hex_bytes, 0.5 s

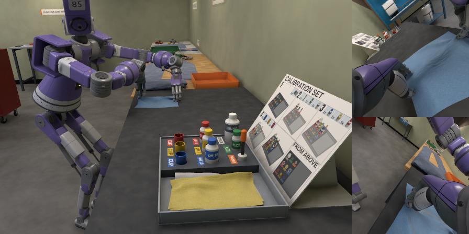R -232 438 1517, 0 100 0, -4 0 100, 0, tips 14 43 124, 22 49 125, 7 54 127, -13 47 121. L -20 463 1558, 0 100 0, -4 0 100, 51, tips 14 -34 124, 21 -100 126, 4 -100 125, -12 -100 122. Base. Camera 480, -1 36 93, 100 3 0

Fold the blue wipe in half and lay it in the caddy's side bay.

800800800800800800FFF80080080080080080080080080080080080080180082880080080045E7D3942800800800800800800800800800800800800800
